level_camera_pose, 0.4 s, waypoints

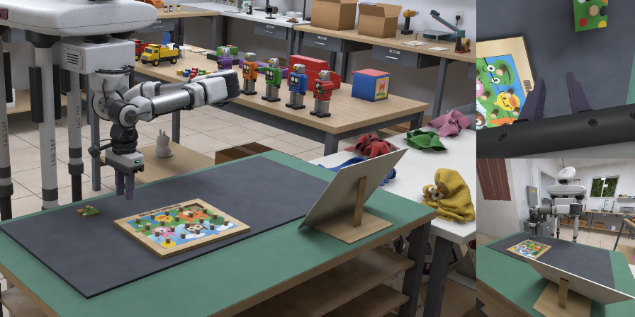R -273 679 1607, 1 100 0, -72 0 69, 30. Base. Camera 750, 2 33 94, 100 -5 0
R432670652501600500428500569030 B500500500

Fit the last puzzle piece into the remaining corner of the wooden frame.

R408672650
